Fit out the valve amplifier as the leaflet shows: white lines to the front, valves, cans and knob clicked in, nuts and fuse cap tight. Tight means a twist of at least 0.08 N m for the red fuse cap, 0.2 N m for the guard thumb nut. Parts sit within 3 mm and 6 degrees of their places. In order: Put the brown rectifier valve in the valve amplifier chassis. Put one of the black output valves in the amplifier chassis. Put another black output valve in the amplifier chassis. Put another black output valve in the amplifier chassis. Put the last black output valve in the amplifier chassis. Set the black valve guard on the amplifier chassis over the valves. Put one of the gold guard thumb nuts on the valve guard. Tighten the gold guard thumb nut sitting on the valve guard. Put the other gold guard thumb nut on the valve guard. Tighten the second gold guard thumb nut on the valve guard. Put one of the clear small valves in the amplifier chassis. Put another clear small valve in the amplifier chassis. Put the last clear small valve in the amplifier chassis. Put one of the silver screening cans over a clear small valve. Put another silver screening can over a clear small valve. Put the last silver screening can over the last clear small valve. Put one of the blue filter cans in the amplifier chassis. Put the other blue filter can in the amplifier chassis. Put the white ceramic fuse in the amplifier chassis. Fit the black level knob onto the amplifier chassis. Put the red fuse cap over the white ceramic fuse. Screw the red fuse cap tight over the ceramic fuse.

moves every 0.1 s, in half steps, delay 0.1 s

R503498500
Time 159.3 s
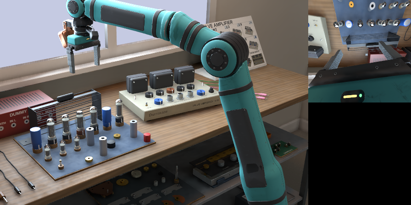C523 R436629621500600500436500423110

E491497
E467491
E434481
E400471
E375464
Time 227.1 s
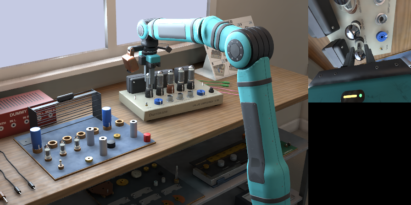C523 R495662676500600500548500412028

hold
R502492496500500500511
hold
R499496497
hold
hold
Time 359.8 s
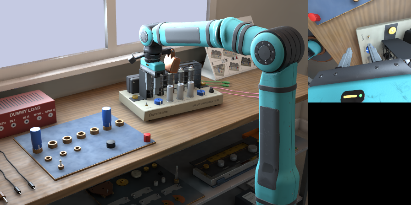C523 R497660641500600500446500584048

R389512421499490502500
R384512428499492502500
R380512435499492502500
R381512443499492502500
R385512452499492502500
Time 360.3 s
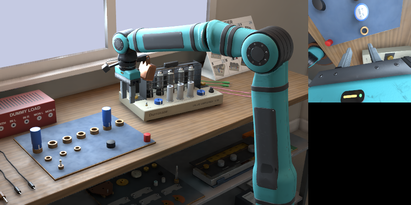C523 R473663625500600500441500581048

R400510464499494502500
R421506475499494502500
R451504485
hold
hold
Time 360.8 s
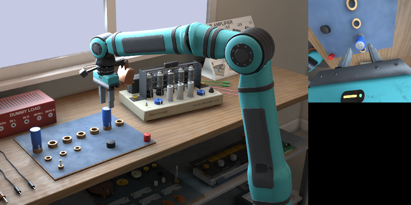C523 R455665619500600500438500578048

hold
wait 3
R504498501
hold
hold
hold
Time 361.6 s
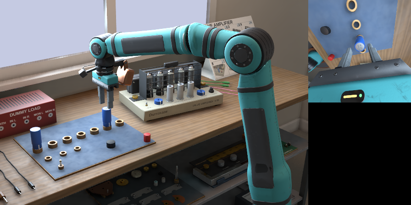C523 R455665619500600500438500578048

hold
R503520500
R503542500
R502558501
R502556501
R503538500
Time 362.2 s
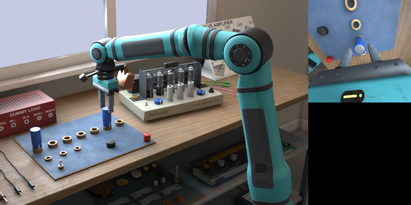C523 R455669619500600500438500578048

hold
hold
hold
hold
R501498498502500501460
R501498498502500501460
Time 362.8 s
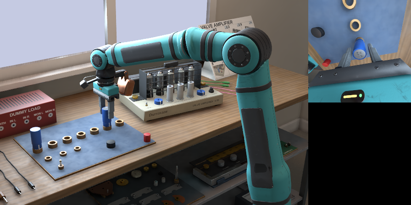C523 R455676619500600500438500578048

R501498498500500500460
R501498498500500500490
R500496500500500500490
R502496501500500500490
hold
R503498500
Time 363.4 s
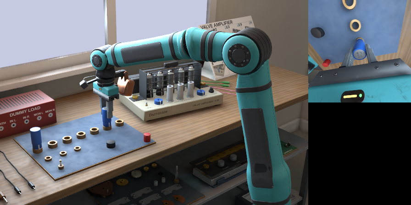C523 R455676619500600500438500578034

hold
hold
R501472498
R506446499
R521418506500502500500
R541404512
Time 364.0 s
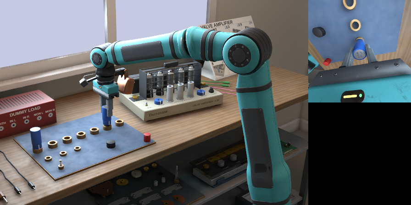C523 R455673619500600500438500578034

R570408525500504500500
R594420536500504500500
R612438545500506500500
R621452550
R623462556501506498500
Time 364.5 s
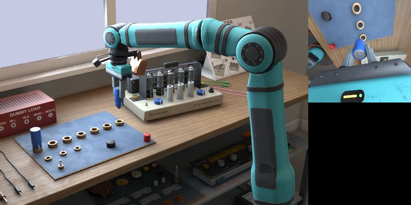C523 R467656624499600500439500579034

R623468559501506498500
R623470563501506498500
R623472566501506498500
R621472568
R619472571501506498500
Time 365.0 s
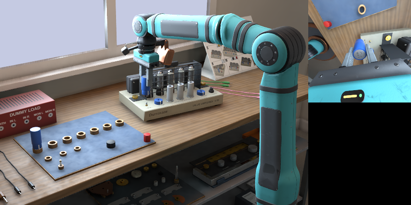C523 R493649636499600500443500582034

R616472575
R614472577501506498500
R613472580501506498500
R611472582501506498500
R609472586501506498500
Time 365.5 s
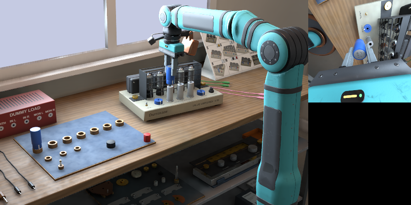C523 R519643653499600500446500584034

R606474588501506498500
R603482592501506498500
R600492593
R591512589501504498500
R578536576501504498500
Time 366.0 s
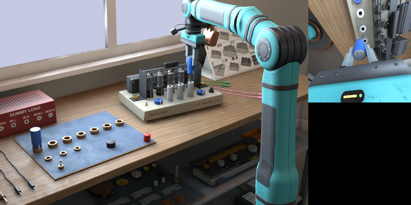C523 R542639672500600500450500586034

R554564554
R532586532
R514588512
R505576503502502501500
R502546497
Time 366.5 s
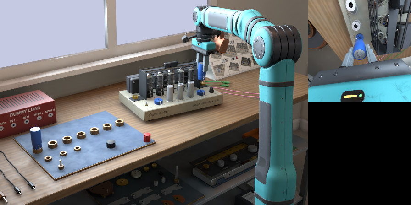C523 R553652684500600500451500587034

hold
R499504497
hold
hold
hold
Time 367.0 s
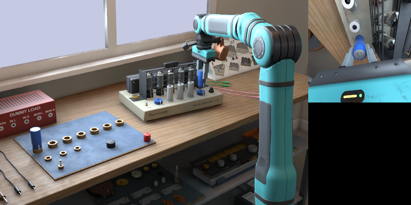C523 R553658684500600500452499588034

hold
R500496496
R498496495
hold
R499496497
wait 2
R501508498
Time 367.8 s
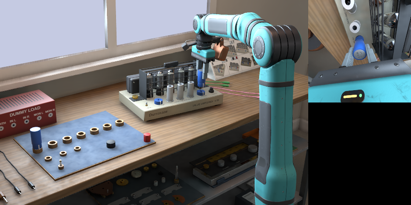C523 R553658684500600500452500588034

R501520498
R501528498
R500530496
R500532496
R499530497
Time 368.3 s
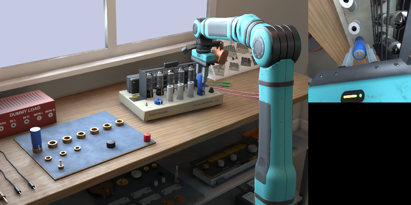C523 R553663684500600500452500588034

R499520497
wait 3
R499506497
R499496497
R499494497
hold
R500492496
hold
hold
R499494497500498500514
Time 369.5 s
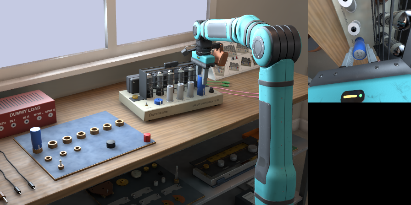C523 R553665684500600500452500588034

hold
hold
R501498498
hold
hold
R501482498
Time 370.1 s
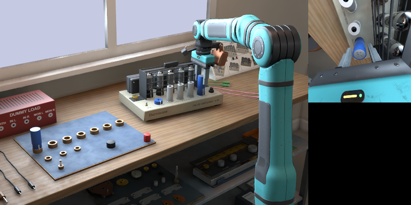C523 R552664684500600500451500587048

R501458498
R497438494
R488426489
R466438471
R437458453
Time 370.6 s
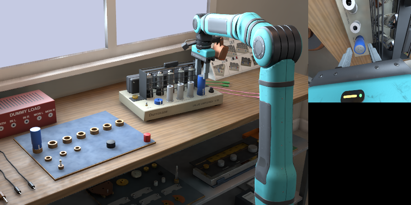C523 R552656683500600500451500587048

R409482433500498500500
R393498421500496500500
R386506417
R385508415500496500500
R384508414499496502500
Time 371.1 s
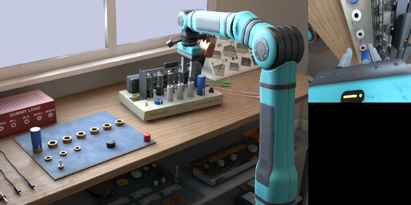C523 R534652670500600501450500586048

R384510413499496502500
R383508414499496502500
R383508415
R383508415499496502500
R382510413
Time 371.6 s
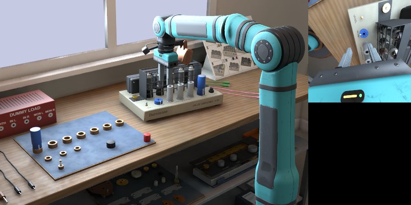C523 R509654653500600501447500585048

R382510413499496502500
R382510414499496502500
R384510414499496502500
R383510415499496502500
R383510416
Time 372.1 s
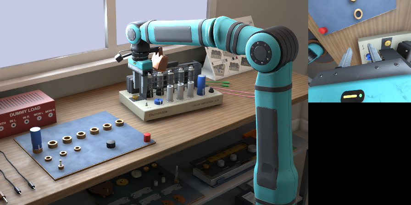C523 R487656637500600501445500584048

R383510416499496502500
R384510415499496502500
R383510416499496502500
R383508415499496502500
R383510416
